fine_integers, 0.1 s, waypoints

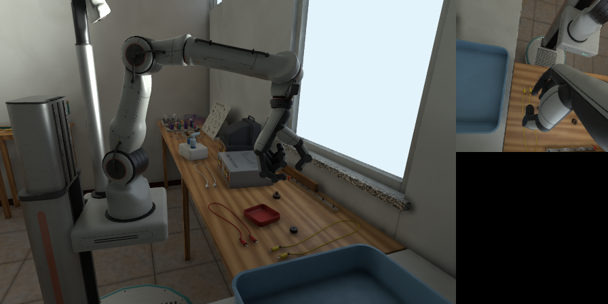R 536 -274 1075, 50 -30 -81, -78 24 -58, 17, tips 24 38 155, 24 91 157, 9 61 105, -14 57 94, -30 55 85. Base. Camera 191 -909 1358, 23 93 -30, 97 -24 2
53639,-27443,107507,-15943,22655,-8265,1688,2361,3815,15504,2446,9120,15670,859,6146,10515,-1365,5681,9366,-3048,5519,8488,0,0,0

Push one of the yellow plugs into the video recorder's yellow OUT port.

53949,-27756,103965,-14759,23882,-6818,1137,2391,4117,15466,2434,8909,15645,850,6164,10605,-1368,5685,9361,-3026,5521,8472,-5,54,-4
